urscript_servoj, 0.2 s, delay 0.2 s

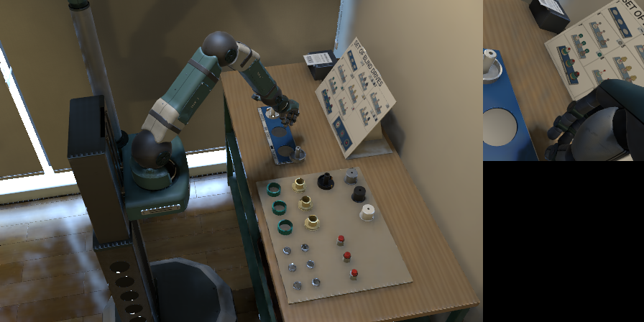R joints -32 46 103 -6 0, 562 327 116, 0 0 -100, 85 53 0, 5, tips 15 36 124, 24 56 126, 7 57 125. Torso joints 677. Base. Camera 120 -1072 1434, 13 68 -72, 98 -20 -1
servoj([-0.5519, 0.8018, 1.7970, -0.1019, -0.0053])
rq_move(241)
set_thumb([0.015, 0.036, 0.124])
set_index([0.024, 0.056, 0.126])
set_middle([0.007, 0.057, 0.125])
set_torso([0.677])
set_base([0.000, 0.000, 0.0000])

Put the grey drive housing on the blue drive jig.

servoj([-0.4314, 0.7714, 1.8872, -0.1620, -0.0014])
rq_move(171)
set_thumb([0.015, 0.023, 0.124])
set_index([0.024, 0.070, 0.126])
set_middle([0.007, 0.070, 0.125])
